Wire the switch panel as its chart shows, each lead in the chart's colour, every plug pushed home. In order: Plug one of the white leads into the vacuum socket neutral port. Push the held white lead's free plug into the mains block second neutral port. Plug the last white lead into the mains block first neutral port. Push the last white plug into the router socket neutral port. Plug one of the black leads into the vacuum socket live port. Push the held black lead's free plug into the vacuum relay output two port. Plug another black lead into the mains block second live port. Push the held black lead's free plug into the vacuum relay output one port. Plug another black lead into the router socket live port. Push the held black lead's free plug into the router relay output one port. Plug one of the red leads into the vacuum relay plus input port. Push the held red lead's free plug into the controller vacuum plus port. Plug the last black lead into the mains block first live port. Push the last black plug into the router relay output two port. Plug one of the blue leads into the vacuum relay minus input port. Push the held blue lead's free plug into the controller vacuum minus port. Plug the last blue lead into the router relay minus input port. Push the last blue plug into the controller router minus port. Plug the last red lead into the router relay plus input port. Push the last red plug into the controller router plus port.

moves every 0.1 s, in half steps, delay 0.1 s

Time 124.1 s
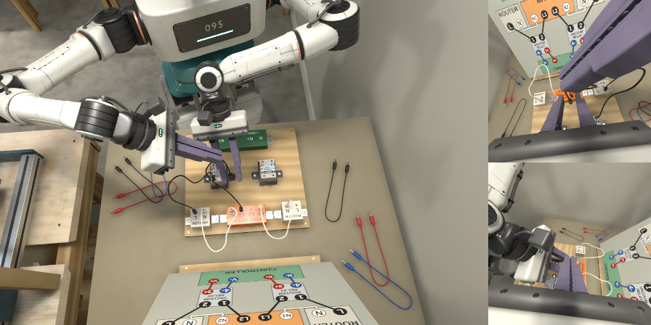C565 R484660327571571506508500400002e371636352 L490688323516578440401514492028e550624388

hold
hold
hold
hold
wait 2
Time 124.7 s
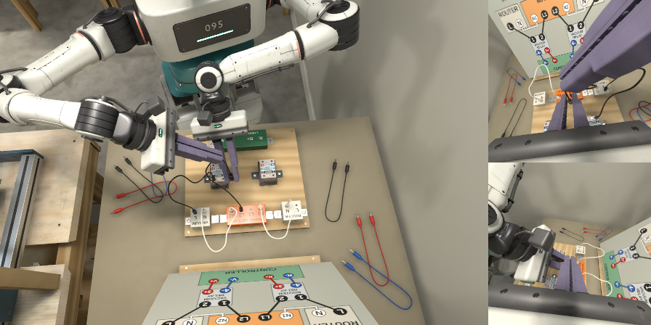C565 R484660327571571506508500400002e371636352 L490688323516578440401514492011e550624388

hold
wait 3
R493510501494496500500 L495504507501500502500
R486522502487490501500 L488508513502500506500
R477532504483484499500 L480512520504502510500
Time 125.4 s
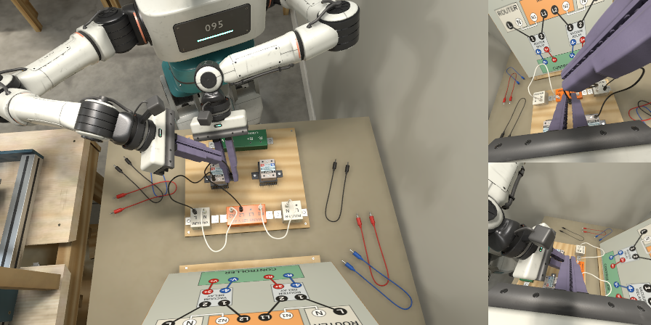C565 R483662327571571505510497401002e370636352 L490689324515579440401513492010e550624388

R473540505482480500500 L478514524505502512500
R468548506480480499500 L474520528506500513500
R467556508479478500500 L472526529506500513500
R472566501477476498500 L478536524506500510500
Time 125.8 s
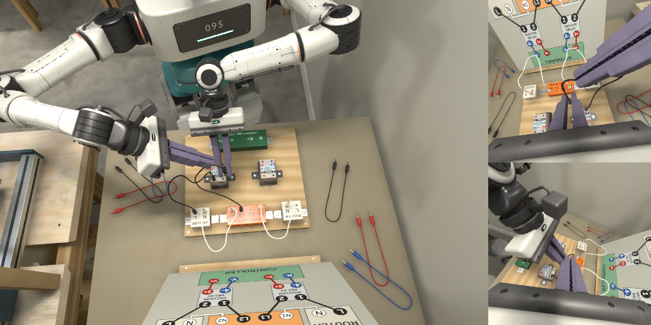C565 R477671328571571505524483404002e364641355 L484692330507582443400504493010e551627388

R479572494477476498500e480518517 L486542515504500507500
R485570486479478500500e489514509 L492542507
R490564482479480500500 L497538503
R493556482480482501500 L500530500
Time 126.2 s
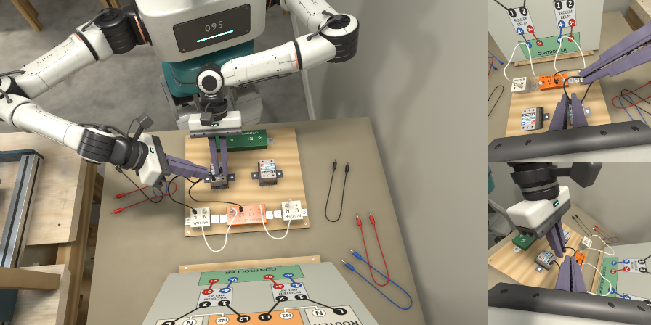C565 R473688326571571505541465416002e360647359 L482702332504583444400500493010e551633386

R493546485484484500500 L500524500
R495534491489488499500 L500520500
R498526494493494501500 L500516500
R499518496 L500514500
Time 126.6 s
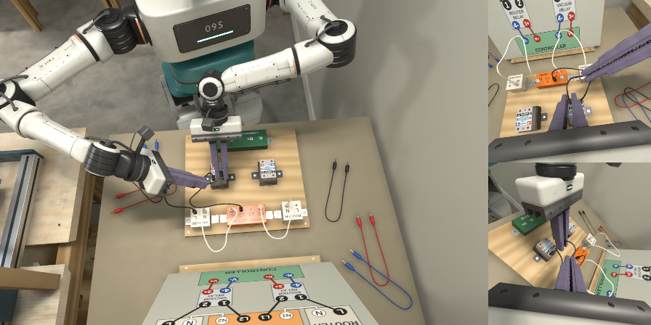C565 R472695324570571505548458423002e360649359 L482706332504583445400500493010e551635386

R500514500 L500512500
L500508500
R500502500499500498500
hold
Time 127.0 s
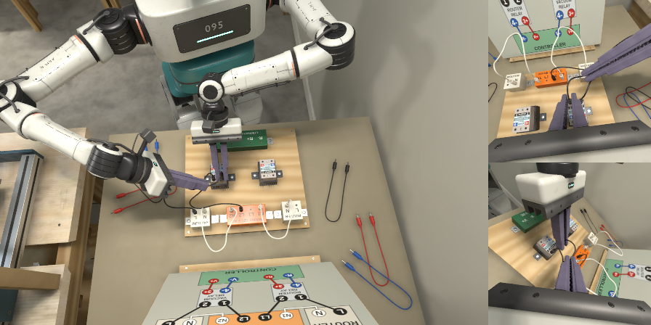C565 R472698323570571505549457424002e360650359 L482708332504583444400500493010e551636385

R500500500
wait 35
L502502499503500500500
L502508499
L502512499
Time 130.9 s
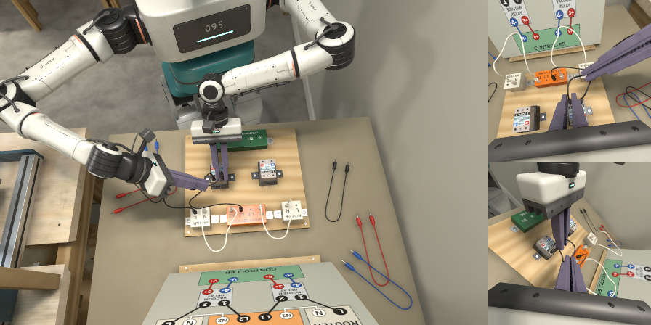C565 R471698323570571504548457424002e360650359 L482709332504584445400500493010e551636385

L500512500
L500510500
L500512500
L500514500
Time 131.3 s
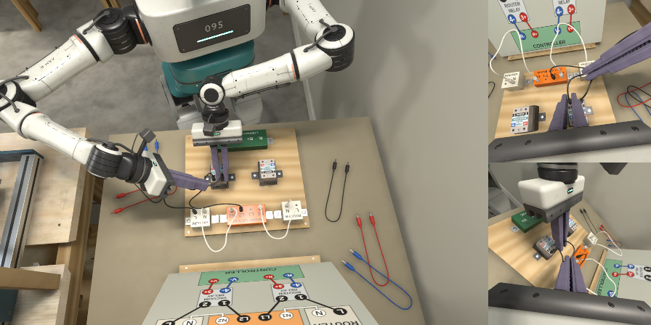C565 R471698323570571504548457424002e360650359 L482711332504584445400500493010e551637385

L500518500
L500516500
L500520500
L500524500
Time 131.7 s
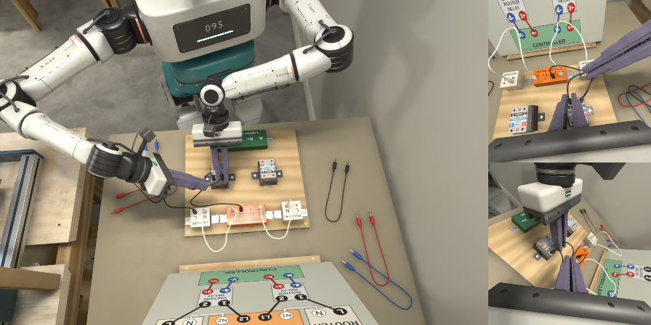C565 R472698324570571504548457424002e360650359 L482712332504583445400500493010e550638385

L500526500
L500520500
hold
hold
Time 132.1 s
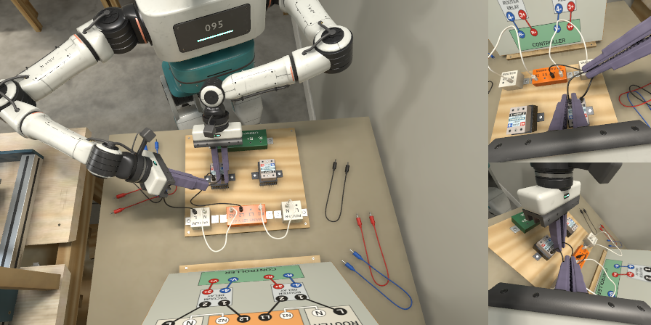C565 R472698324570571504548457424002e360650359 L482713332504583444400500493010e550639385

R500502497500500500513 L502510499503500500510
L502502499500500500508
L500500500
R497496500
R482486500
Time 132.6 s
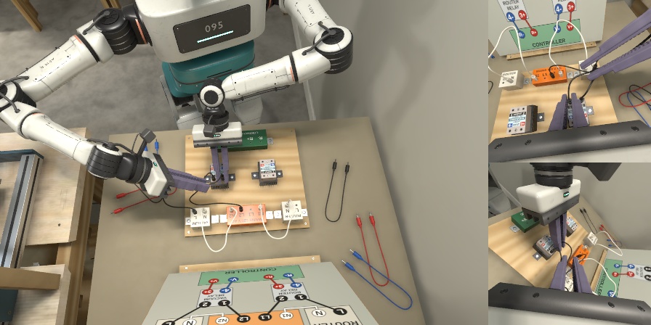C565 R471698323570571504548457424015e359650359 L482713332504583444400500493014e550638385

R461472497 L501496502
R438456496 L499480511503500500500
R422442496 L498462523
R424432497 L498446531
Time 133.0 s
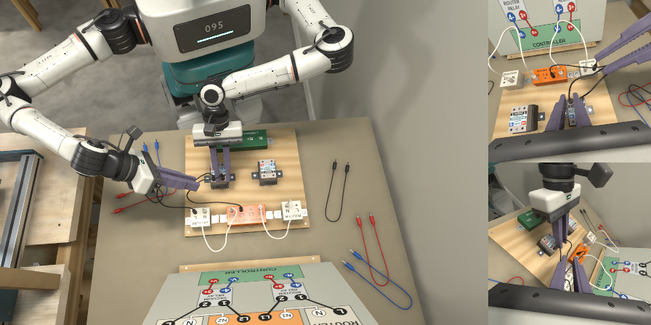C565 R461690323570571504548456424015e353649367 L482710334504584445400500493018e551636385

R434428497 L498434534502500499500
R452440497 L497416537
R472458498 L501400541501498502506
R487478501 L516394539504488507500
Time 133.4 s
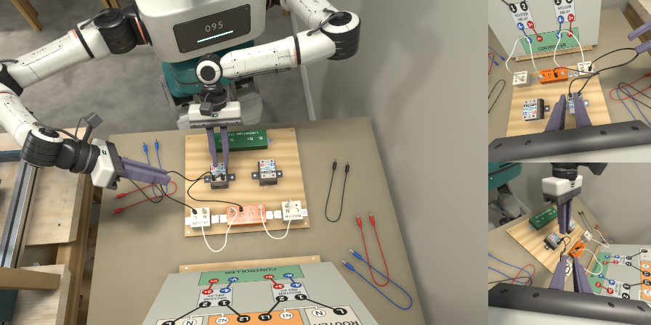C565 R449678322571571504548456424015e350648371 L481697341504584446400500493018e552629388

R497492500 L532400533506476516500
L556430515509458526500
L577464497513442534500
L588490485515434535500
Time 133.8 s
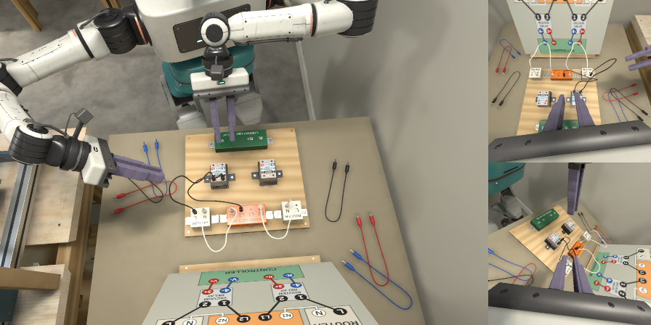C565 R447674322570571504548456424015e350647371 L488676347503586449404489475024e560620394

L588500482513432534500
L588504482513432531500
L588504479513432531500
L588504479514430528500
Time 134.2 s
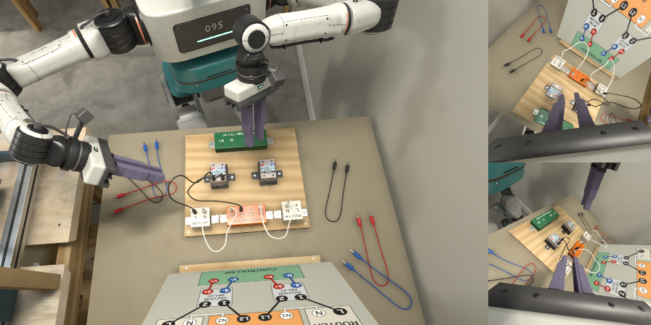C565 R448675322570571504548457424015e350647371 L507675344503592460434472431024e573625401

L586504481514430525500
L586504481514430522500
L588504482513430521500
L588504482513428518500
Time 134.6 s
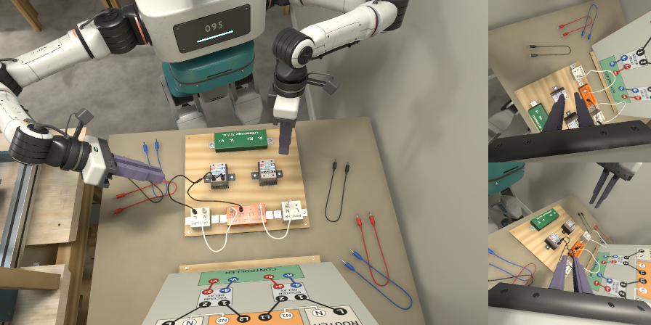C565 R448675322570571504548457424015e350647371 L526676340502596471484472405024e581629406

L586506481514428517500e512502511
L586518481513428515500e509502508
L586532481513428512510
L585554482514428509500
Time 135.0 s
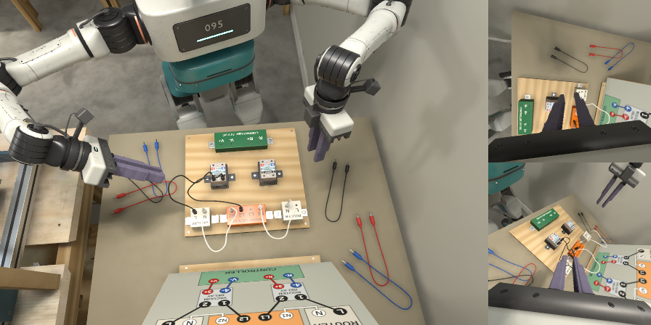C565 R448674322570571504548457424015e350647371 L545678336501598483540484410024e584630409

L581574483512432508500
L573592484510440505500
R500500500 L565598486510446502500
L556598488510452502500
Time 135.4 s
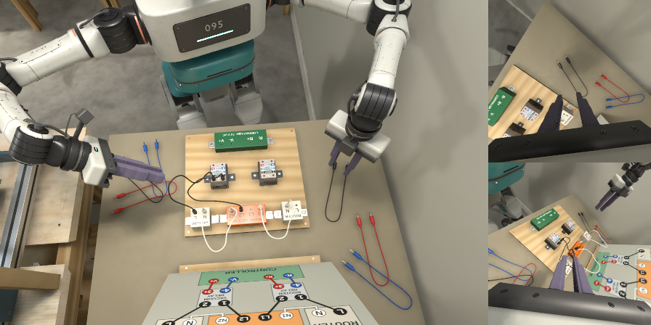C565 R448675322570571504548457424015e350647371 L565696332500600494583497444034e585640407

L549592489508458501500
L537572491504468499500
L524548495502480499500
L513524497500490500500
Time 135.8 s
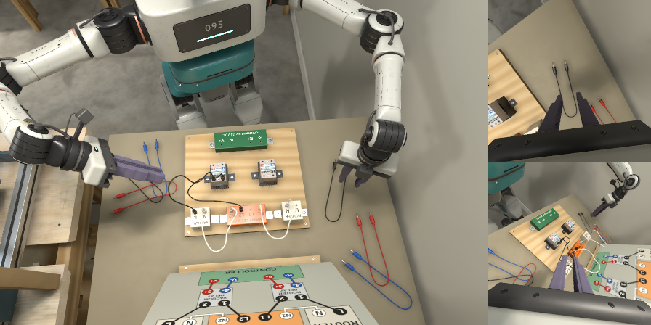C565 R448675322570571504548457424015e350647371 L574714331500600500596500470034e583647405

hold
hold
hold
hold
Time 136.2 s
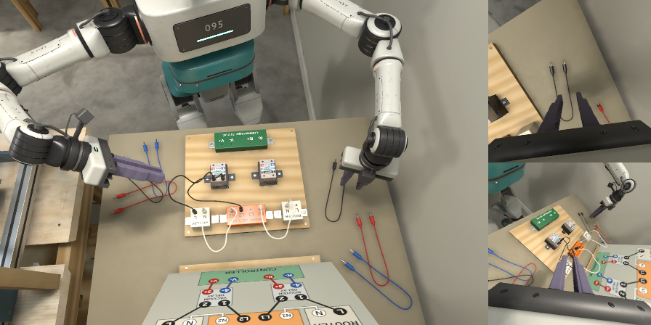C565 R447675322570571504548457424015e350647371 L575716330500600500596500473034e583648405

hold
L494516487500498500483
L489534475500496500500
L485546468500494500500
L485546468499494498500
